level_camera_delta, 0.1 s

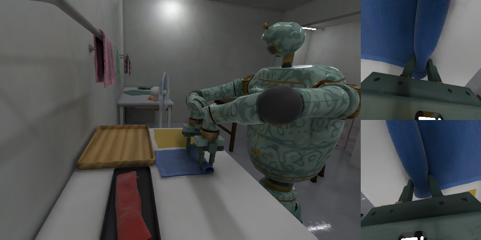R 80 367 832, -3 100 -2, -97 -4 -23, 37. L 121 367 684, -4 100 0, 97 3 23, 30. Base. Camera 386, 1 26 97, 100 -6 0

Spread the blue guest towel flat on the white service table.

R500501500500500500497 L500500500500500500497 B500500500
